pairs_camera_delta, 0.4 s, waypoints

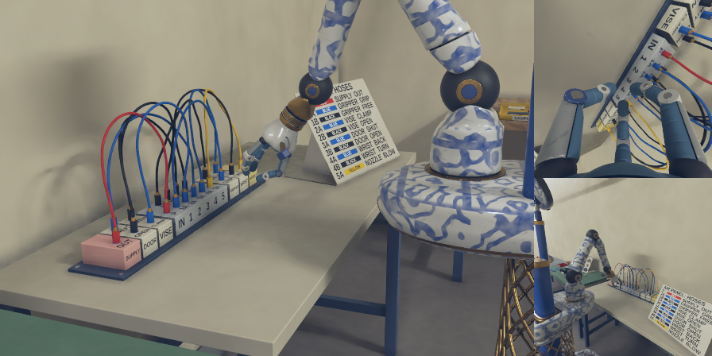R -30 -16 1444, -54 72 44, -75 -65 14, 24, tips 0 -20 147, 17 10 146, -17 10 147. Base. Camera 530, -3 -96 -27

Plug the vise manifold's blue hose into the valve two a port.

position x=+10 y=-3 z=-5 rotation rx=-0.1 ry=+0.1 rz=-0.3 grip=-1 index index_x=+0 index_y=+0 index_z=+0 middle middle_x=+0 middle_y=+0 middle_z=+0 | base forward=+0 left=+0 turn_left=+0.0
